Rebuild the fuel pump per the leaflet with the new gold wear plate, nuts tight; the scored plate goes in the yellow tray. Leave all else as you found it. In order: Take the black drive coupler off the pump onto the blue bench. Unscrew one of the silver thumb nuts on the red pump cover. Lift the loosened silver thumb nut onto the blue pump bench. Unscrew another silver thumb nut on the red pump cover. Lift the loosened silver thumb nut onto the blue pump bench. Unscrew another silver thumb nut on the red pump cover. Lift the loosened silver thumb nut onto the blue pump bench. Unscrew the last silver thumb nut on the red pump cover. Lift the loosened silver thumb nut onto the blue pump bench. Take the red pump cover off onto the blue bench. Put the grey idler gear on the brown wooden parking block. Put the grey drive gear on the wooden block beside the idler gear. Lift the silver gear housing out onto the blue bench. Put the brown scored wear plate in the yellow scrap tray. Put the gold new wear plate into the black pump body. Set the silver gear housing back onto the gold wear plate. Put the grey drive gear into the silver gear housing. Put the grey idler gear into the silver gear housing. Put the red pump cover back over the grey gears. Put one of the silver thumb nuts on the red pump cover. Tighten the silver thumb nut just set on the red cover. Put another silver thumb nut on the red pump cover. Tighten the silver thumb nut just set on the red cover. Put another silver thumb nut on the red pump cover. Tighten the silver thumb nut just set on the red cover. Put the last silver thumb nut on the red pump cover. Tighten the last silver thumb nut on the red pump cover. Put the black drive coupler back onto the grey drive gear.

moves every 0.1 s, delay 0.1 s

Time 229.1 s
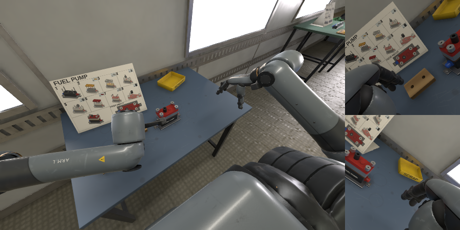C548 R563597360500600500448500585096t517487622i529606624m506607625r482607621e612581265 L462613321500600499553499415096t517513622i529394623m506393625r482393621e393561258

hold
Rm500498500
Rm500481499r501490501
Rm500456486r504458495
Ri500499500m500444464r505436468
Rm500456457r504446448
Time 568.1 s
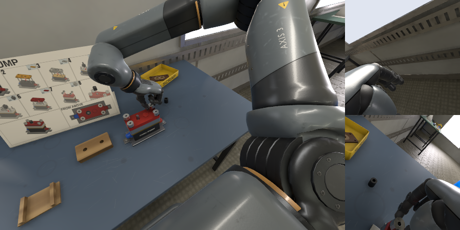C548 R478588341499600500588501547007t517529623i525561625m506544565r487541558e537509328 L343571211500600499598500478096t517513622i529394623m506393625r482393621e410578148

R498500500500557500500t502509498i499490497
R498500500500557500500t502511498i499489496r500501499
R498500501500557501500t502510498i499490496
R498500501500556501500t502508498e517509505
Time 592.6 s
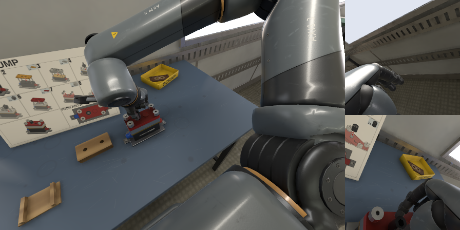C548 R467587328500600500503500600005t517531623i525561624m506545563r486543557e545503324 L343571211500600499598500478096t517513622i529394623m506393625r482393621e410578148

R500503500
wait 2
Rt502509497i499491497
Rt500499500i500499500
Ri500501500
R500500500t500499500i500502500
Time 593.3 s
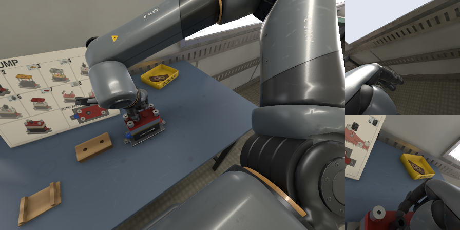C548 R467588328500600500503500600007t516530623i525562624m506545563r486543557e544504325 L343571211500600499598500478096t517513622i529394623m506393625r482393621e410578148

R500494500t500499500i500502500
R500485500t501500500i500499500
R501476499t501494500i501505500m500500502r500499502
R502471497t501488500i501511500m500499506r500499505
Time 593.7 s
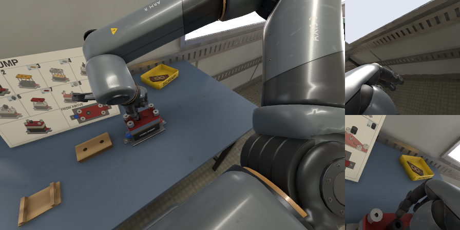C548 R467584328500600500503500600009t516529623i525563625m506545563r486543557e546503324 L343571211500600499598500478096t517513622i529394623m506393625r482393621e410578148

R504470494t500483500i502517500m500500507r500498506e513491491
R505473493t500483500i502518500m500500506r500498506e512491490
R504480494i501512500m500500506r500499505
R502487496m500499505r500500504
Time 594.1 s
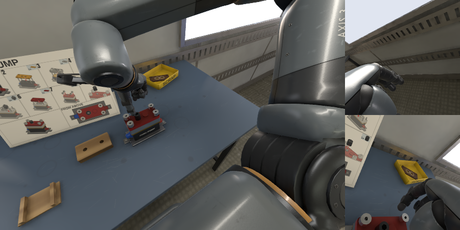C548 R468572326500600500503500600036t517511623i527582625m506545570r487540563e551499320 L343571211500600499598500478096t517513622i529394623m506393625r482393621e410578148

R501494499
hold
hold
hold
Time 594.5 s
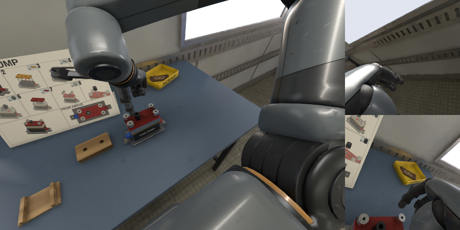C548 R469570325500600500503500600041t517507623i527585625m506543575r487541566e552499319 L343571211500600499598500478096t517513622i529394623m506393625r482393621e410578148

hold
hold
hold
hold
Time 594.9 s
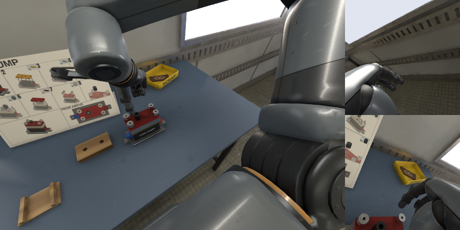C548 R469570325500600500503500600041t517507623i527585625m506543575r487541566e552499319 L343571211500600499598500478096t517513622i529394623m506393625r482393621e410578148

hold
hold
hold
hold
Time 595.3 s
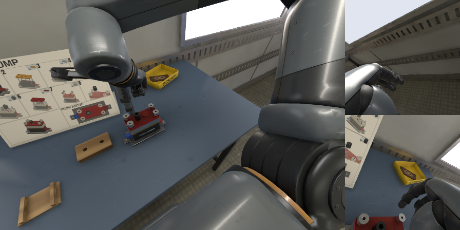C548 R469570325500600500503500600041t517507623i527585625m506543575r487541566e552499319 L343571211500600499598500478096t517513622i529394623m506393625r482393621e410578148

done
